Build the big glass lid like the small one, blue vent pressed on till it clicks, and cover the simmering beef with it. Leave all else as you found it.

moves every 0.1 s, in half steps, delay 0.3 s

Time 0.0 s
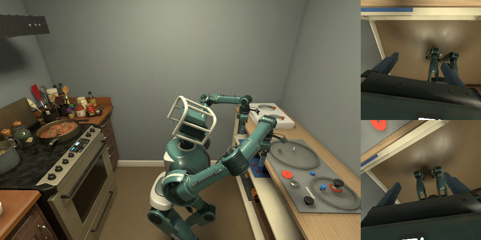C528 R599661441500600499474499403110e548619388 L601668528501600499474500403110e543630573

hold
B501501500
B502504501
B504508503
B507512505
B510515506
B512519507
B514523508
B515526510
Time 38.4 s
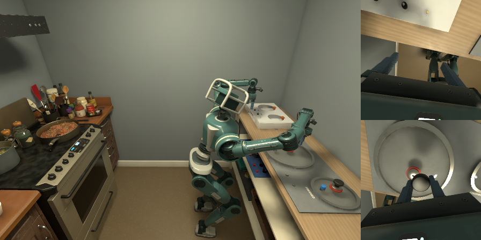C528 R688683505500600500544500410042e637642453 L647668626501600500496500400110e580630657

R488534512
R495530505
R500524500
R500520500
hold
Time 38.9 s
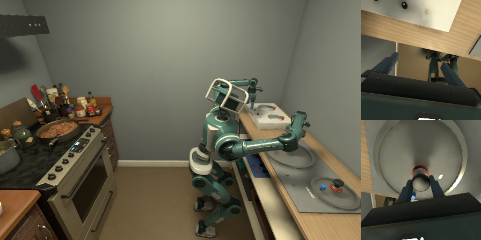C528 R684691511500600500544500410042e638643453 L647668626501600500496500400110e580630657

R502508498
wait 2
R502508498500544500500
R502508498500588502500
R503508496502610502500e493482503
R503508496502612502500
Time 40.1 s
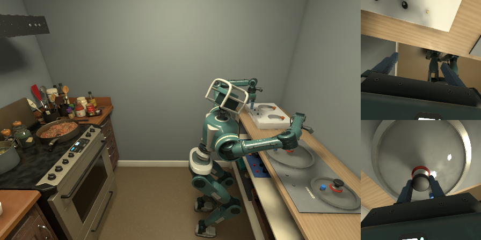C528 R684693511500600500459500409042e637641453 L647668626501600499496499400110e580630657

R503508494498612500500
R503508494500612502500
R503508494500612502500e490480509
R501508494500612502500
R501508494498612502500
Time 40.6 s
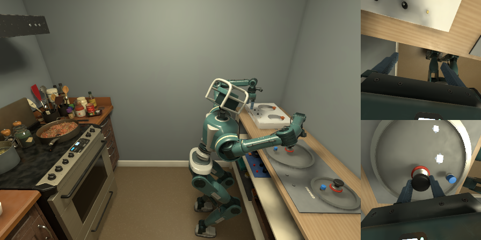C528 R684693511500600500401500485042e635636455 L647668626501600500496500400110e580630657

R501506494499612504500
R501506494499612504500e491478517
R501506496499612504500
R501506496501612504500
R501506496502612502500e495492507
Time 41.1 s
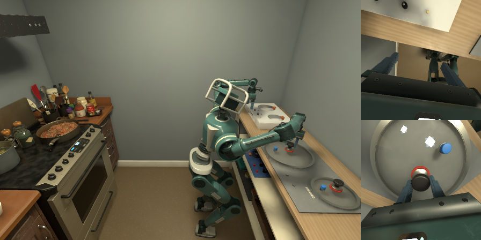C528 R684693511501600500433500574042e632631457 L647668626501600499496500400110e580630657

R501506496502612502500
R501506496502612502500e500500498
R500506498502612502500e501502496
R500506498502612500500e501504494
R500506498502612500500e501504494
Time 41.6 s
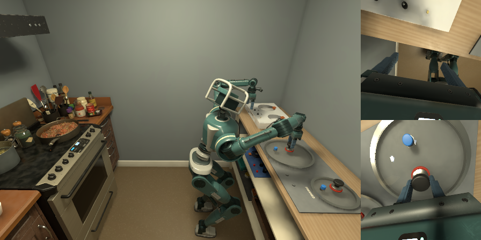C528 R684693511500600499525501597042e630626461 L647668626501600499496500400110e580630657

R500506498502612500500e501502494
R500506498502612500500e501504494
R502506498502612500500
R502506498502604500500
R502506498500568500500
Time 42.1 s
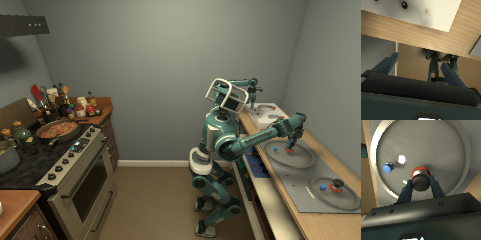C528 R684693511500600499595500532042e630626461 L647667626501600500496500400110e580630657

R502506498500528500500
hold
hold
R502506498500500500511
R502506498500490500500
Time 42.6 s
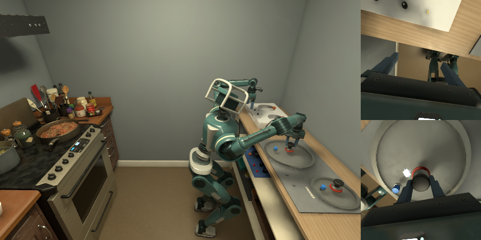C528 R684694511500600500593500464042e629624462 L647667626501600500496500400110e580630657

R502506498500454500500
R500500500500414500500
R500498500500394498500
R500500500500390498500
R500500500500388498500
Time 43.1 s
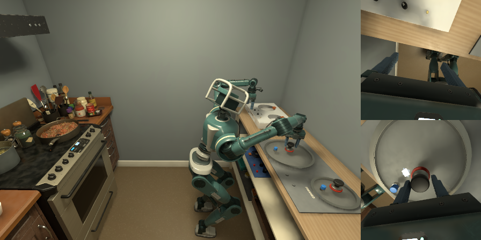C528 R684694511500600500597500476053e629626462 L647668626501600500496500400110e580630657

R500500500500388500500
R500500500500388500500
R500500500500388498500
R500500500500388498500e508516491
R500500500500390498500
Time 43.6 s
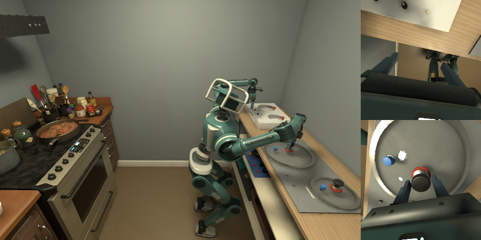C528 R684694511500600500574500568053e633632457 L647667626501600500496500400110e580630657

R500500500500390498500
R500502500500388500500
R500500500498388500500
R500500502500388498500
R500500502500390498500e505512497
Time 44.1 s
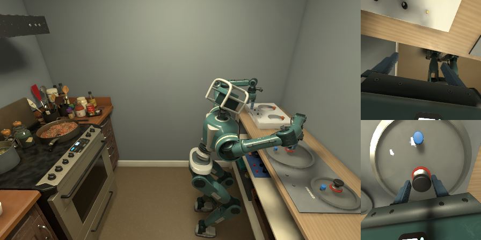C528 R684694511500600501483499599053e635637454 L647668626501600500496500400110e580630657

R500502500500388500500
R500500500500388500500
R500500498500388500500
R500500498500390498500
R500500500500390498500e505512497
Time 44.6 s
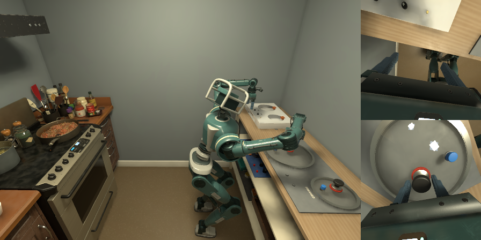C528 R684694511500600500408500538053e637642453 L647668626501600500496500400110e580630657

R500500502500388500500
R500500502500388500500
R500502500500388500500
R500500498500388498500
R500500500500388498500e502508498
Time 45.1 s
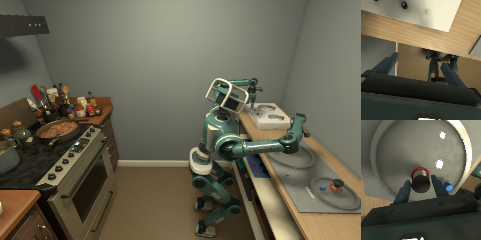C528 R684694511500600500418500443053e639646452 L647667626501600500496500400110e580630657

R500500500500390498500
R500500502500388500500
R500500500500396500480
R500498500500434500500
R500498500500482500500
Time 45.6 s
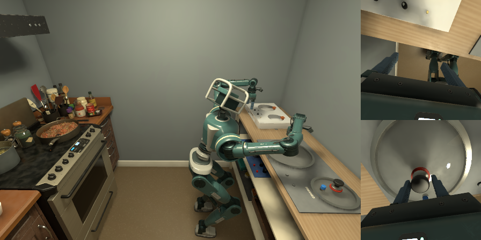C528 R684694511500600500504500400053e640650451 L647668626501600500496500400110e580630657

R500498498498542500500
R500498498500586500500e496484501
R500498498500608500500
R500498498498614502500
R500498498500614502500
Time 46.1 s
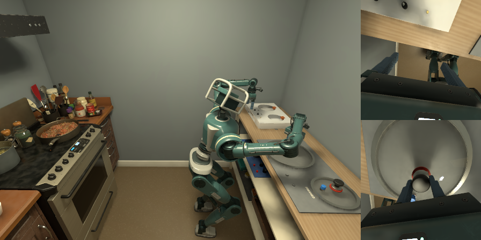C528 R684694511500600500540500408042e640652451 L647668626501600500496500400110e580630657

R500498498500612502500
R500498498500612502500e495482503
R500498500500612502500
R500498500500612502500
R500498500500612502500
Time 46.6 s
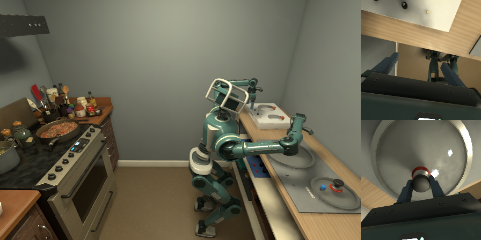C528 R684694511500600500446500416042e639648452 L647668626501600500496500400110e580630657

R500498500500612502500e493478507
R500498500500612502500
R500498500501612504500
R500498500502612502500
R500498500501612504500
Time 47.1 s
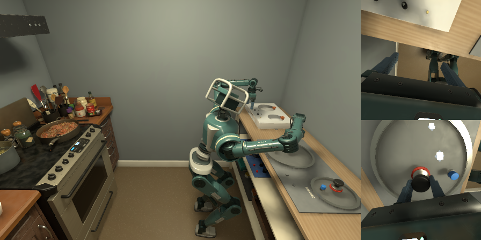C528 R684694511501600500400501500042e638644452 L647668626501600500496500400110e580630657

R500498500501612504500
R500498500504612503500e491478507
R500498500504612503500
R500498500504612503500
R500498500504612501500
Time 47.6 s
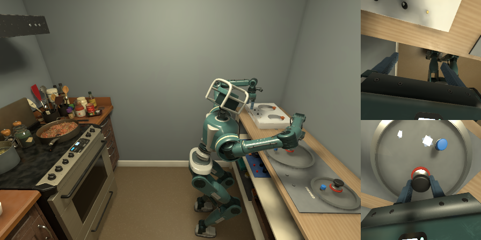C528 R684694511501600499447501585042e636640454 L647668626501600500496500400110e580630657

R500498500504612501500
R500498500504612501500
R500498500504612499500e487474508
R500498500502612498500
R500498500502612498500
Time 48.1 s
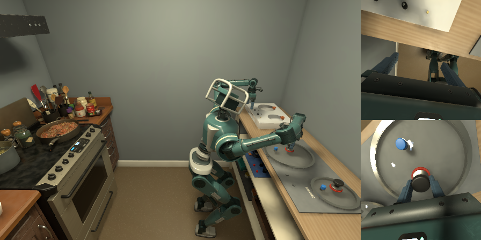C528 R684694511500600499543501590042e634634456 L647668626501600500496500400110e580630657

R500498500502610498500
R500498500500610498500
R500496498500604498500
R500496498500568498500
hold
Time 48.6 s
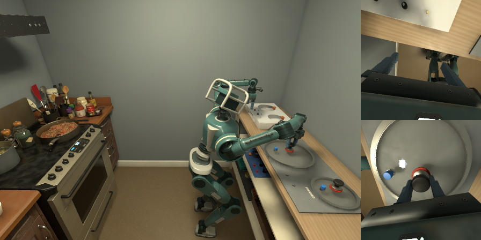C528 R684694511499600500599501512042e631628460 L647668626501600500496500400110e580630657

hold
hold
R500496500500500498511
R500496500500492498500
R500500500498454500500
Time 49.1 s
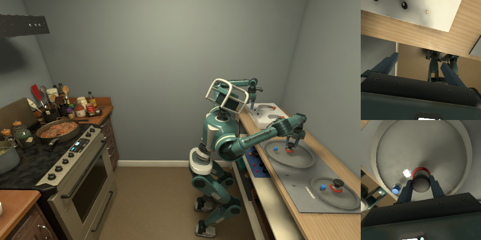C528 R684694511500600500593501464042e629626461 L647668626501600500496500400110e580630657

R500502500498412500500
R500502500500392500500
R500502500500388500500e511520486
R500502500500388498500
R500500502500388498500
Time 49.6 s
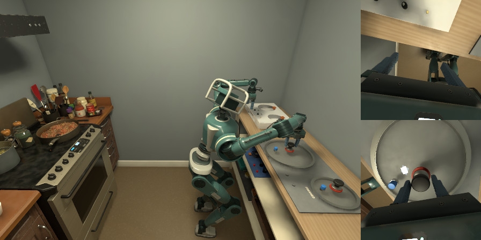C528 R684694511500600500600500494053e630627460 L647668626501600500496500400110e580630657

R498500500500388500500
R500500500500388500500
R500500500500388498500
R500500500500388498500e507516493
R500500500500390500500
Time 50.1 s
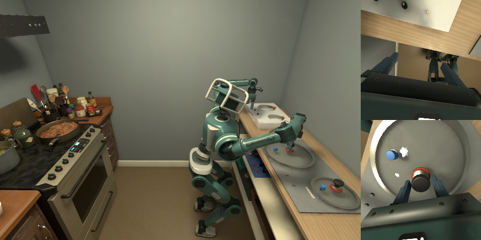C528 R684694511500600500558500581053e633633456 L647668626501600500496500400110e580630657

R500500500500390500500
R500500500500388498500
R500500500500388498500
R500500500500388500500
R500500500500390500500e505512497
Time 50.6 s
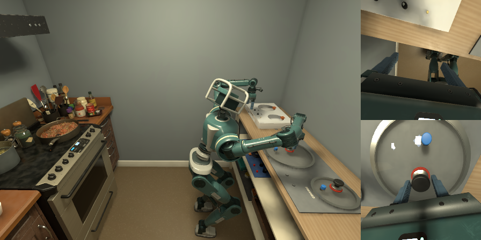C528 R684694511500600500463500593053e636639454 L647668626501600500496500400110e580630657

R500500500500388498500
R500500500500388498500
R500502500500388500500
R500500500500388500500
R500500500500388498500
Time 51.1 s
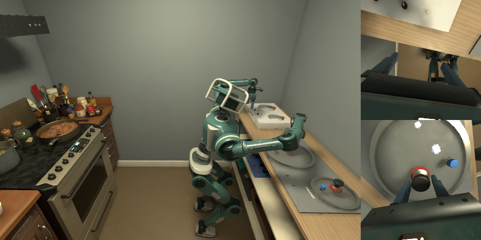C528 R684694511500600500402500519053e637643452 L647667626501600500496500400110e580630657

R500500500500388498500e502508498
R500500500500388500500
R500500500500388500500
R500500500500388498500
R500500500500388498500
